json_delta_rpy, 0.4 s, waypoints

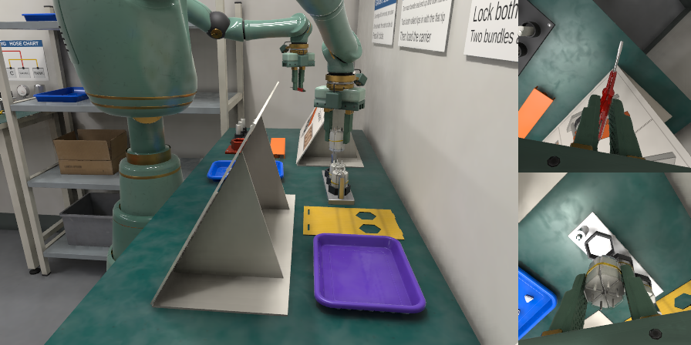R 415 -343 120, 1 0 -100, 55 -83 0, 36. L 576 166 177, 0 0 -100, 100 -1 0, 12. Base. Camera -124 -1131 360, 36 87 -33, 92 -39 -1

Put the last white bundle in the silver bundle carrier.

{"right": {"position": {"x": 3.2, "y": 6.0, "z": -9.4}, "rotation": {"roll": 0.0, "pitch": -0.2, "yaw": -0.9}, "grip": 0.00}, "left": {"position": {"x": -0.2, "y": -0.1, "z": 0.2}, "grip": 0.00}, "base": {"forward": 0.1, "left": 0.2, "turn_left": 0.0}}
